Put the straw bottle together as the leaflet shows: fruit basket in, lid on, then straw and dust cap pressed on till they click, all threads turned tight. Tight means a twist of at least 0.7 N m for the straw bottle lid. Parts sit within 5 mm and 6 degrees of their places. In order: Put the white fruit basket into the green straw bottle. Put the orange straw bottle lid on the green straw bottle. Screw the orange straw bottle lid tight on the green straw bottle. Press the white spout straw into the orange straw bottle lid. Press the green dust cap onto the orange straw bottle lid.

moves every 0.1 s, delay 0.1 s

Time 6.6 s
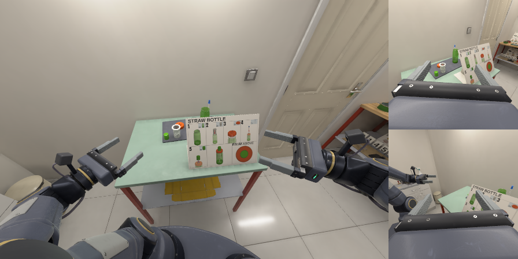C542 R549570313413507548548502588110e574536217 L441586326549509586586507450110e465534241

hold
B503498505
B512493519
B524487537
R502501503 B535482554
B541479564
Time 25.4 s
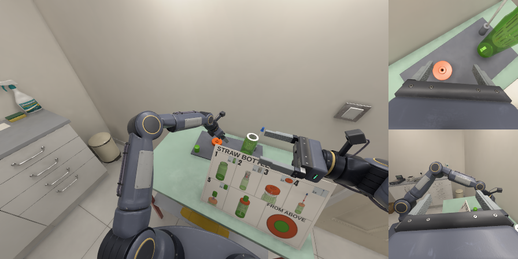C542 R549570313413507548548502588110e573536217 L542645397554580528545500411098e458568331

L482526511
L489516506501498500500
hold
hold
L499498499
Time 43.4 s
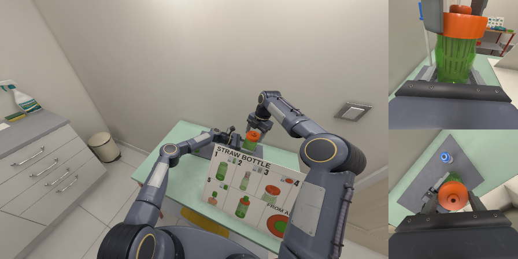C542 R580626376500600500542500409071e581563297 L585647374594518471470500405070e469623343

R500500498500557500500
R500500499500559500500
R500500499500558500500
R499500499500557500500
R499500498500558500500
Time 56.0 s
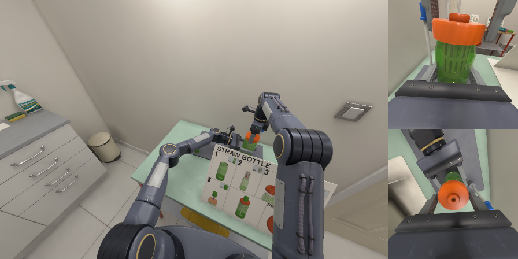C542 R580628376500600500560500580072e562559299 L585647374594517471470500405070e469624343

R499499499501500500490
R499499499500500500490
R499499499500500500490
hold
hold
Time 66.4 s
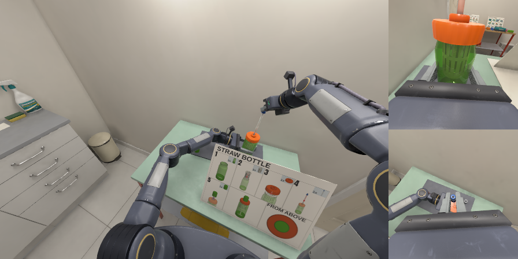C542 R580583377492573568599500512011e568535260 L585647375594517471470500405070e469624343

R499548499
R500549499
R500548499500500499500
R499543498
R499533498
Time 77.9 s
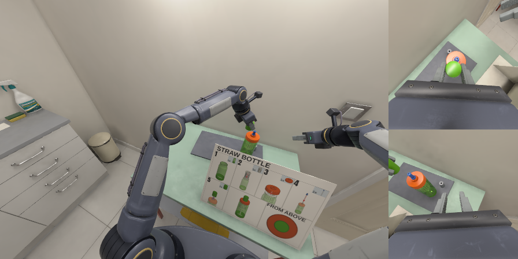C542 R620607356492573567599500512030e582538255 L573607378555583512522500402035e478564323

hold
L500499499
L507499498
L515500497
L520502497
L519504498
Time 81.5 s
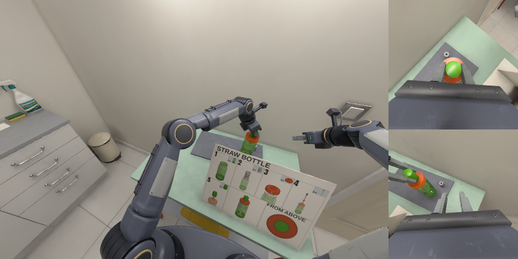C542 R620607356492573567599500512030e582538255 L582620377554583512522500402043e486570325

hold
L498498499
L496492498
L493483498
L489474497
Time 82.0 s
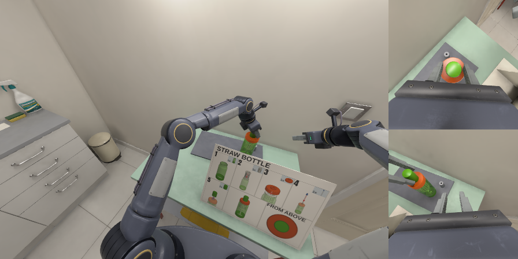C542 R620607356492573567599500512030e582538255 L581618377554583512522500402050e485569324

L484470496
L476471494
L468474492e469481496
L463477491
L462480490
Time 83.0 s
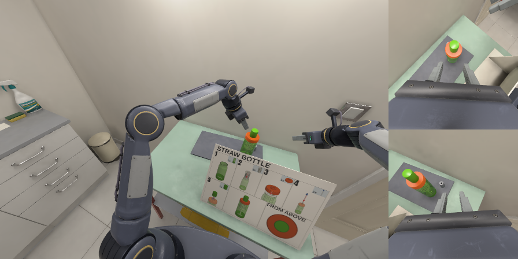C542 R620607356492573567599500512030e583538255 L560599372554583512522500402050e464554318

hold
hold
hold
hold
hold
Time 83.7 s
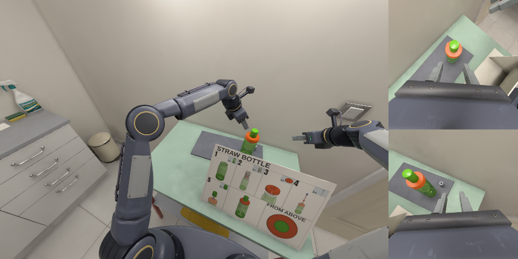C542 R620607356492573567599500512030e583538255 L560599372554583512522500402050e464554318

done
